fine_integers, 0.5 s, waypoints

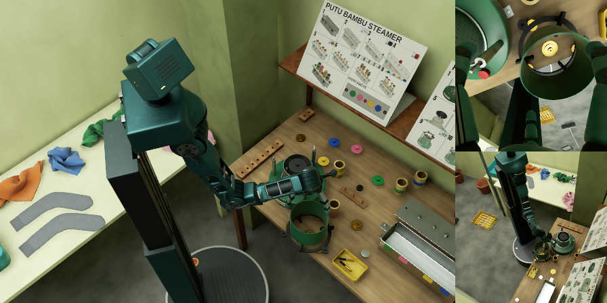R 451 -18 190, 0 0 -100, -44 -90 0, 148, tips 0 -84 152, 73 42 153, -73 42 152. Base. Camera 111 -838 1648, 5 61 -79, 97 -22 -11
45103,-1774,19009,-30571,7062,-44,14780,0,-8438,15247,7289,4208,15265,-7304,4217,15242,0,0,0

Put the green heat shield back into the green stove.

43684,-6764,18090,-31092,4553,-37,14780,0,-8477,15226,7249,4177,15229,-7317,4174,15250,-1,0,-3
